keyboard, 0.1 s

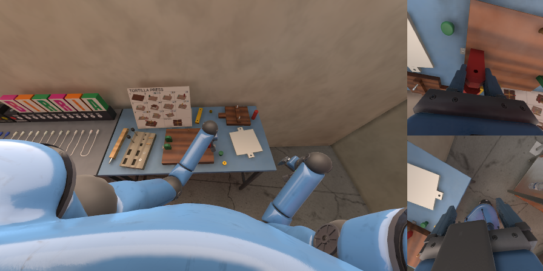R 432 670 217, 15 97 19, 66 5 -75, 94. L 30 745 439, 0 96 27, -100 0 -3, 40. Base. Camera 869, 0 84 54, 100 0 0

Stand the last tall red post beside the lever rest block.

L> x10
